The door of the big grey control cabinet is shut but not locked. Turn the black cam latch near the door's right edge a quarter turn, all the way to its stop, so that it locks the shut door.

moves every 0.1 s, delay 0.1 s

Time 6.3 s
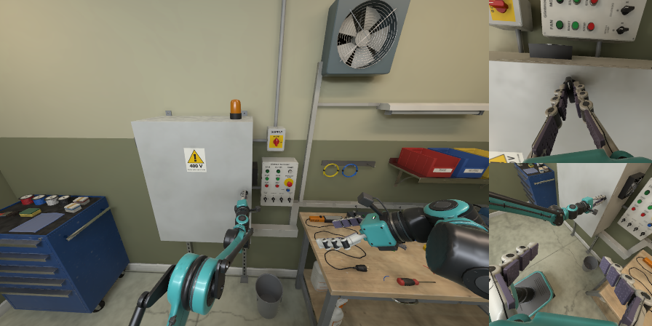C521 R557592342442563552573511567116e528561224 L498636464506500600534594498012e468593309

L499499500497500430500
L499499500497500429500
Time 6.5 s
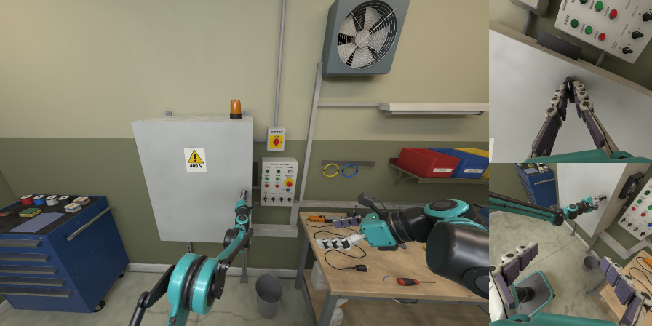C521 R557592342442563552573511567116e528560224 L498636464506500600565576496012e468593309

L499499500497500435500
L499499500498500444500
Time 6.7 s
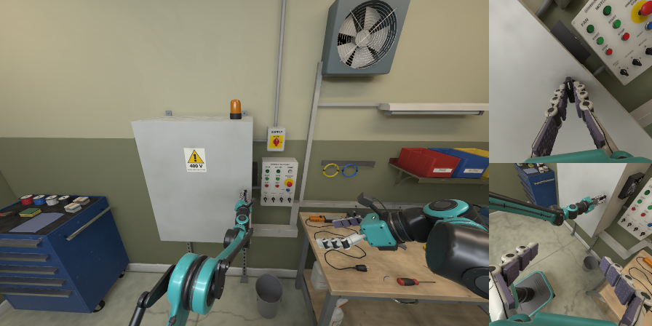C521 R557592342442563552573511567116e528560224 L498636464506500600588546495012e468593309

L499500500498500456500
L500500500499500467500
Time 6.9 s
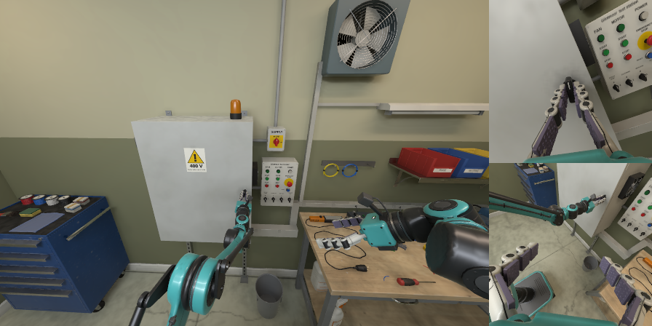C521 R557592342442563552573511567116e528560224 L498635464506500600598518494012e468593309

L500500500499500480500
hold
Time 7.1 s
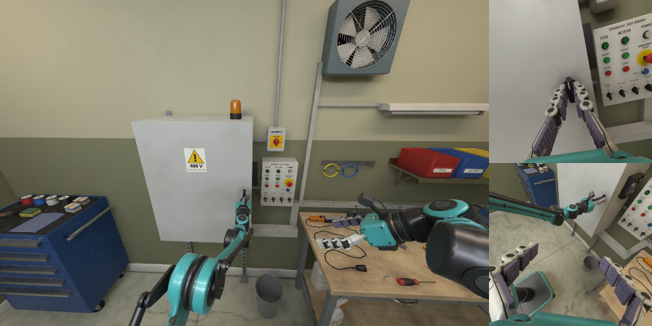C521 R557592342442563552573511567116e528560224 L498635465506500600600501494012e468593309

hold
hold
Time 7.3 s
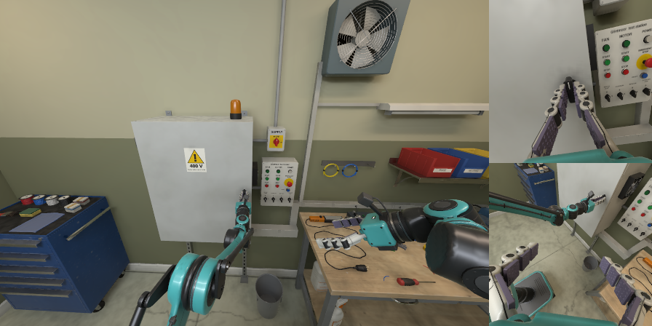C521 R557592342442563552573511567116e528560224 L498636465506499600600498494013e468593309

hold
L499499499500500500500
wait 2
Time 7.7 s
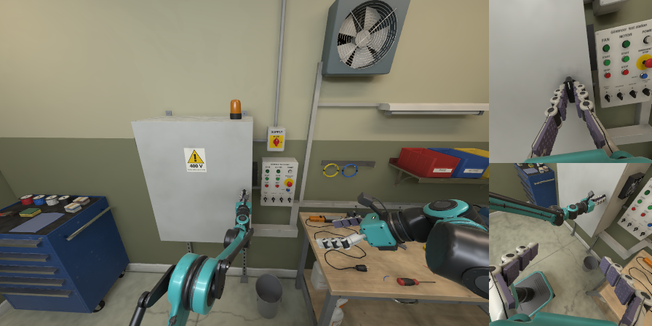C521 R557592342442563552573511567116e528560224 L498636464506499600600498494013e468593309

hold
L499499499500500499519
hold
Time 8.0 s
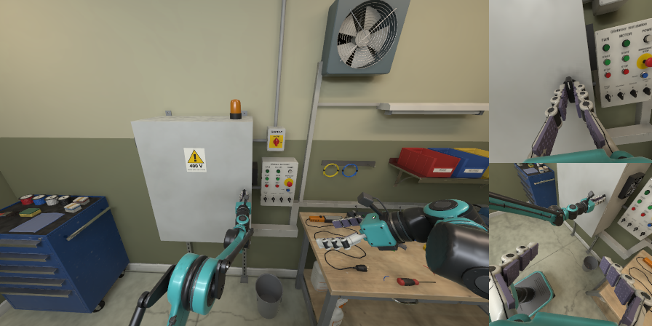C521 R557592342442563552573511567116e528560224 L498636464506499600600499494012e468593309

hold
L499498499
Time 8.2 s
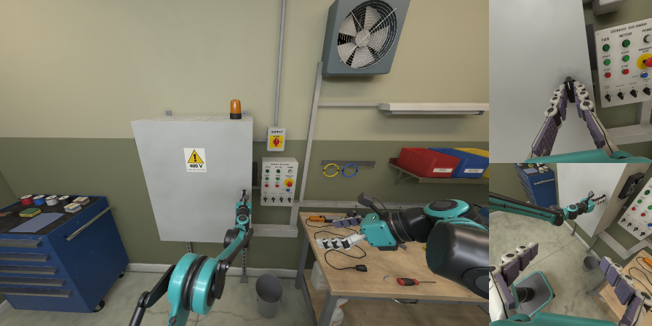C521 R557592342442563552573511567116e528560224 L498636464505499600600499495019e468593309

hold
hold
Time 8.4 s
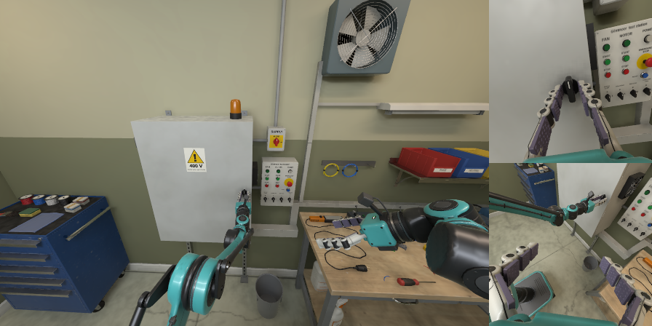C521 R557592342442563552573511567116e528560223 L498636464505499600600498495032e468593309

L499498495500500498538
L499499487500501496500
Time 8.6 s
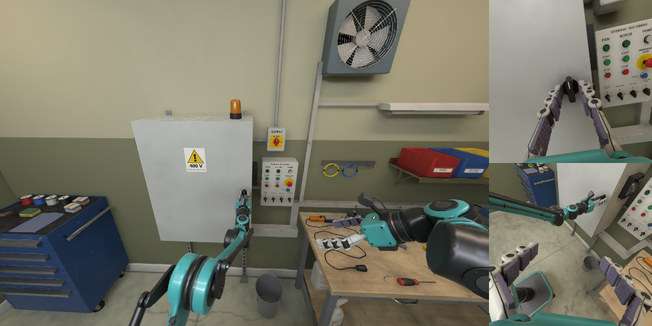C521 R557592342442563552573511567116e528561223 L498636464505499600600498495032e468593309

L499499474500501496540
L498498456500501498540
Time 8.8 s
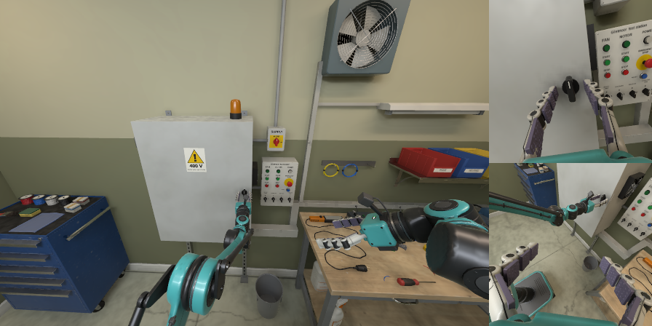C521 R557592342442563552573511567116e528560223 L498636463506499600600497494067e468592308

L497498442500500499533
L496498433
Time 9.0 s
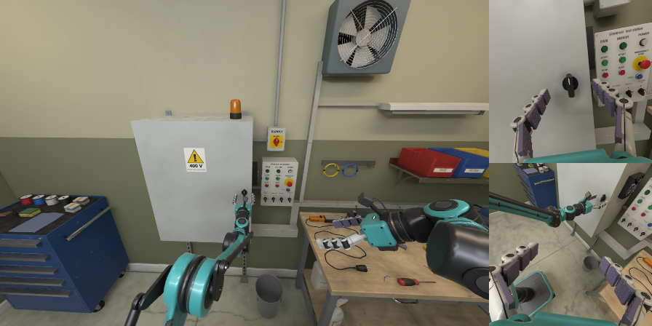C521 R557592341442563552573511567116e528560223 L498636458506499600600495494094e468588305

L496498434
L496498444
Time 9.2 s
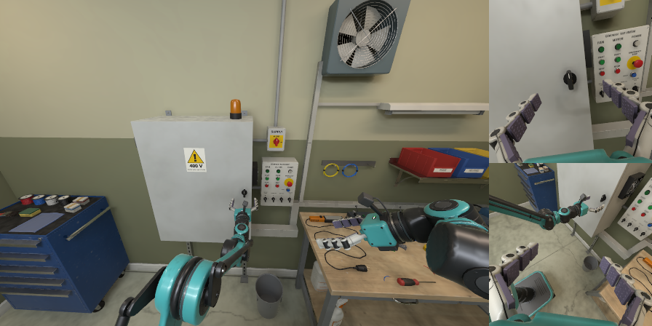C521 R557592342442563552573511567116e528560224 L497636448506499600600495494116e467583300

L497498458
L497499475
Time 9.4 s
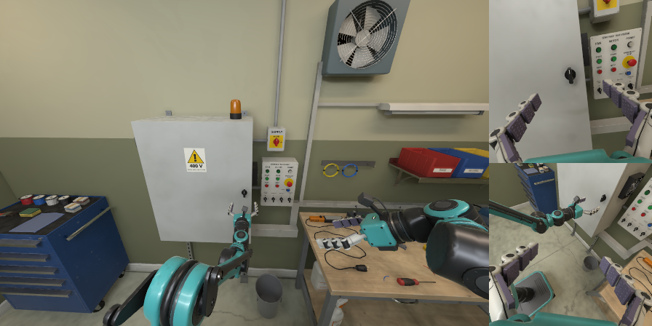C521 R557592342442563552573511567116e528560224 L496636438506499600600494494116e466578295

hold
hold
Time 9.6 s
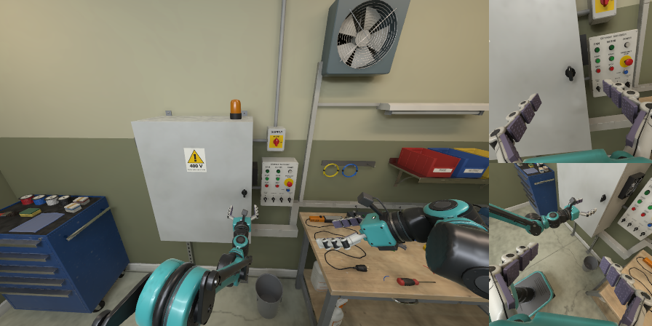C521 R557592342442563552573511567116e528560224 L496636433506499600600495494116e466576292

L499498498
hold
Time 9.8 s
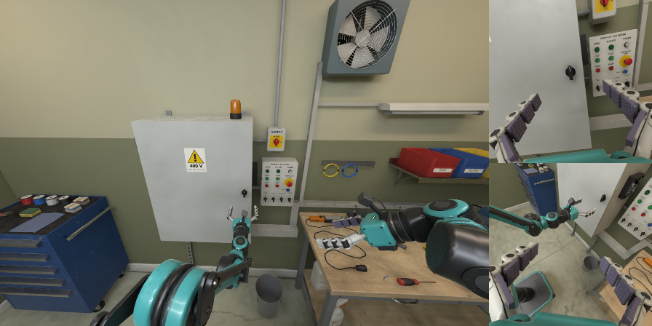C521 R557592342442563552573511567116e528560224 L496636432506499600600495494116e466576291

hold
hold
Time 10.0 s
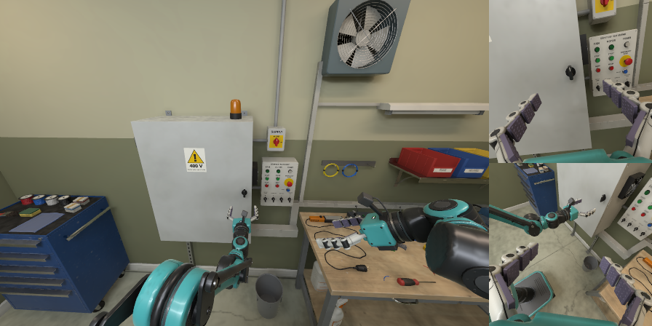C521 R557592342442563552573511567116e528560224 L496636432506499600600495494116e466576291

hold
hold
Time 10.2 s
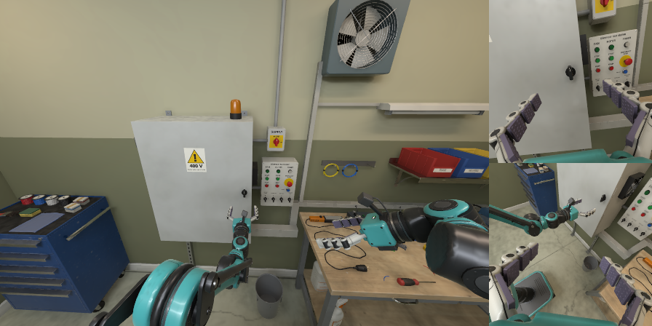C521 R557592342442563552573511567116e528560224 L496636432506499600600495494116e466576291

hold
hold
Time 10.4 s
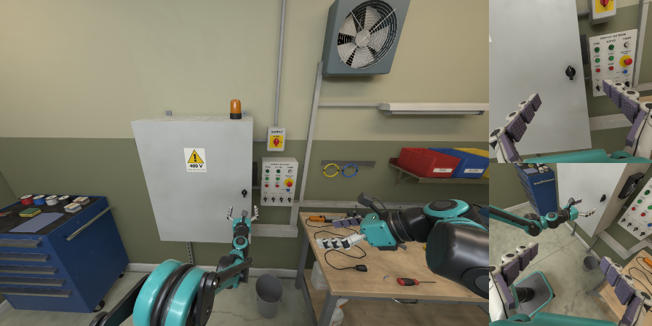C521 R557592342442563552573511567116e528560224 L496636432506499600600495494116e466576291

hold
hold
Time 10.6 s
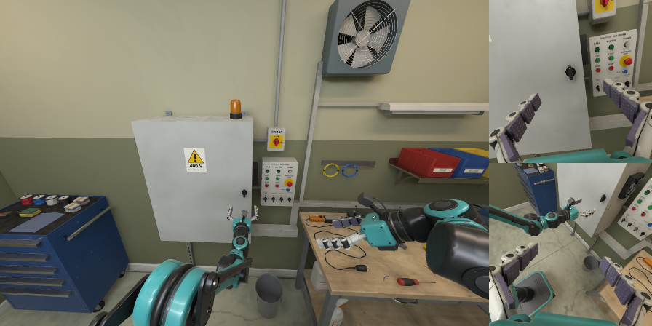C521 R557592342442563552573511567116e528560224 L496636432506499600600495494116e466576291

hold
hold
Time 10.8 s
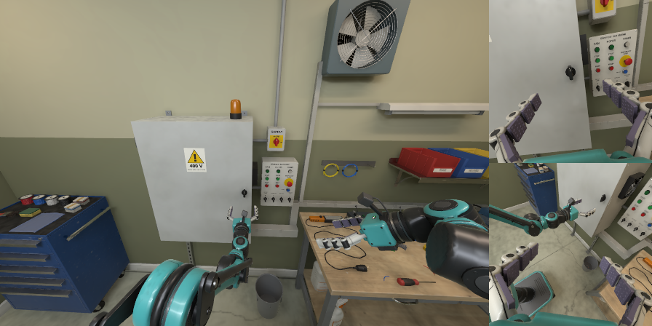C521 R557592342442563552573511567116e528560224 L496636432506499600600495494116e466576291

done
